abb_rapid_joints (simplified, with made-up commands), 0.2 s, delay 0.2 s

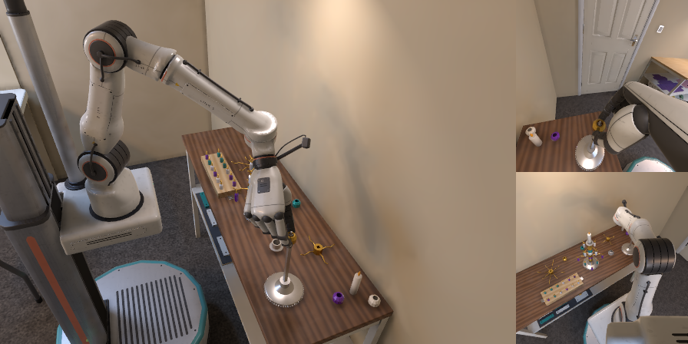R joints 28 10 113 -69 61 120, 498 -391 249, 33 -21 -92, -56 -83 -1, 14, tips 20 43 176, 21 92 178, 9 64 88, -15 61 79, -31 59 72. Torso joints 506. Base. Camera 170 -952 945, 30 74 -60, 93 -36 3
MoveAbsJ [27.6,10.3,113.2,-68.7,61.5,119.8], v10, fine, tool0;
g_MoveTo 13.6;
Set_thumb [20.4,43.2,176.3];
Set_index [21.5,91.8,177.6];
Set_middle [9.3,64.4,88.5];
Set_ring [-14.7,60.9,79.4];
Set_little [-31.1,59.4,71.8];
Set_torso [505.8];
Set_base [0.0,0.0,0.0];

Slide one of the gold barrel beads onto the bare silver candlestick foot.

MoveAbsJ [27.5,16.6,116.5,-73.5,54.9,132.4], v300, fine, tool0;
g_MoveTo 0.0;
Set_thumb [21.9,57.2,172.8];
Set_index [23.5,78.2,173.8];
Set_middle [9.3,64.5,88.4];
Set_ring [-15.1,61.4,78.9];
Set_little [-30.4,59.4,71.8];
Set_base [-0.1,0.0,0.0];
